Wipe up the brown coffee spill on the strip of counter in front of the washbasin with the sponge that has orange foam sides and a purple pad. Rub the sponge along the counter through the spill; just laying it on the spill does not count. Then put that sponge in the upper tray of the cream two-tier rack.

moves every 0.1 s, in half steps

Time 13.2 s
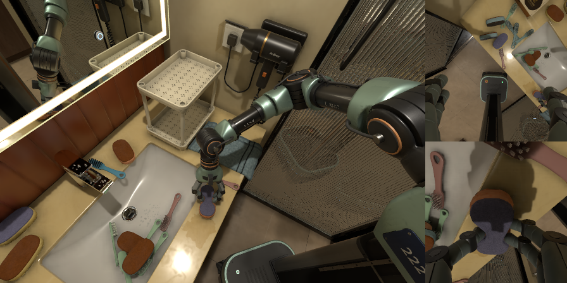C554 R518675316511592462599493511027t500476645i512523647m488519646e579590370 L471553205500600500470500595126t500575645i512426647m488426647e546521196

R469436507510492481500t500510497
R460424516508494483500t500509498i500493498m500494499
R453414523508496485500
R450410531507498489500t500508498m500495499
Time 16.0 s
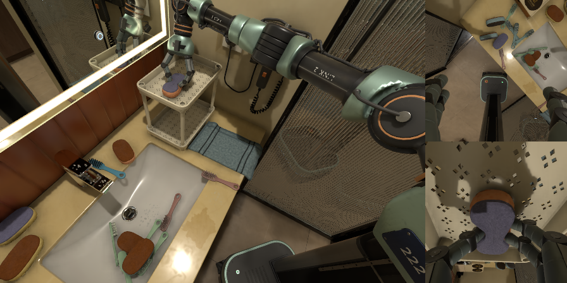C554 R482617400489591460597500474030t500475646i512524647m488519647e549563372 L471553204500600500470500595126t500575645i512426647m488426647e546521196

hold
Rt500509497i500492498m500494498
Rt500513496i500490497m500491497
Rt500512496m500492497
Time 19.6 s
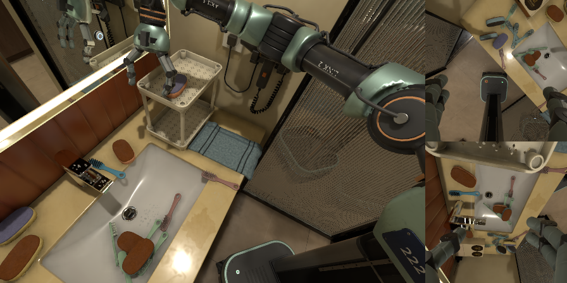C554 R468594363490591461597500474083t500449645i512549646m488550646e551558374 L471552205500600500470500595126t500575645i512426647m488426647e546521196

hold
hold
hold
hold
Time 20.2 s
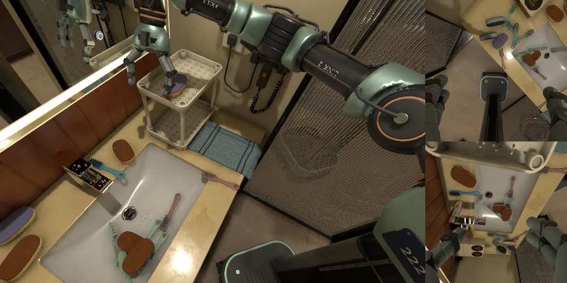C554 R468594363490591461597500474083t500449645i512549646m488550646e551558374 L471553204500600500470500595126t500575645i512426647m488426647e546521196

done
